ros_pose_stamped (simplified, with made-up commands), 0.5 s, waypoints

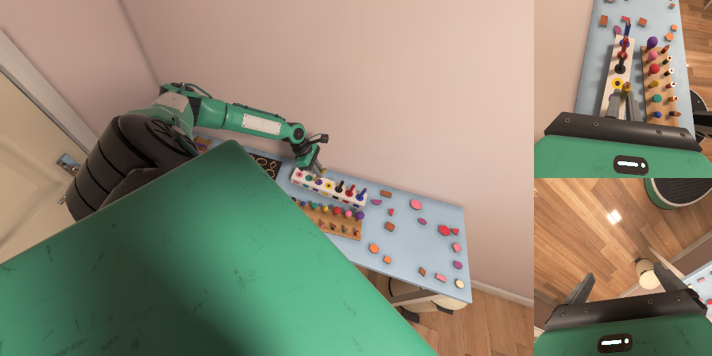R 409 -560 255, 0 0 -100, 0 100 0, 110. L 568 326 118, 28 -58 -77, -89 -46 2, 12. Base. Head 52 57. Camera 98 54 864, 33 43 -84, 79 -62 0
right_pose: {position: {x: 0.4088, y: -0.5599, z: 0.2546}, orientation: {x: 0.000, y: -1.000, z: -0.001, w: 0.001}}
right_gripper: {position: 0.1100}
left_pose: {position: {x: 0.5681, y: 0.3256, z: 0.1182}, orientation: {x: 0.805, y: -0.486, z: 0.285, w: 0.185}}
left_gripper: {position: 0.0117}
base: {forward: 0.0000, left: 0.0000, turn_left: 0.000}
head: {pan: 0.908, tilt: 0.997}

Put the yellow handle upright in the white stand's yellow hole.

right_pose: {position: {x: 0.4086, y: -0.5598, z: 0.2547}, orientation: {x: 0.000, y: -1.000, z: -0.001, w: 0.001}}
left_pose: {position: {x: 0.5966, y: 0.2896, z: 0.1167}, orientation: {x: 0.759, y: -0.465, z: 0.386, w: 0.243}}
left_gripper: {position: 0.0000}
